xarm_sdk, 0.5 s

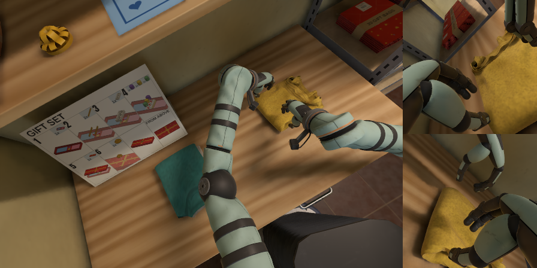R 529 3 80, 14 0 -99, 99 -2 14, 37, tips 13 15 104, 18 64 105, 4 65 105. L 655 40 80, 5 -13 -99, -37 92 -14, 32, tips 13 -17 104, 18 -61 105, 3 -62 105. Base. Camera 327 251 655, 38 7 -92, -25 -95 -17
right.set_servo_cartesian([529.4, 3.0, 80.3, 172.2, -0.2, 89.0])
right.set_gripper_position(389)
right.move_thumb(13.1, 14.9, 104.3)
right.move_index(17.7, 64.3, 104.7)
right.move_middle(3.6, 64.5, 105.0)
left.set_servo_cartesian([654.9, 39.7, 79.6, -172.2, 0.0, -158.3])
left.set_gripper_position(334)
left.move_thumb(13.0, -17.3, 104.5)
left.move_index(17.7, -61.5, 105.3)
left.move_middle(3.4, -61.6, 104.8)
base.move(0.0, 0.0, 0.0)

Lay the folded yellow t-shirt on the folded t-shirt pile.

right.set_servo_cartesian([533.0, 13.2, 69.4, 172.1, 0.1, 72.2])
right.set_gripper_position(388)
right.move_thumb(13.0, 15.1, 104.3)
right.move_index(17.7, 64.2, 104.8)
right.move_middle(3.6, 64.6, 104.9)
left.set_servo_cartesian([655.1, 49.1, 68.2, -171.9, -0.2, -159.3])
left.set_gripper_position(337)
left.move_thumb(13.2, -17.1, 104.5)
left.move_index(17.7, -62.0, 105.0)
left.move_middle(3.4, -61.7, 104.8)
base.move(0.1, 0.1, 0.0)
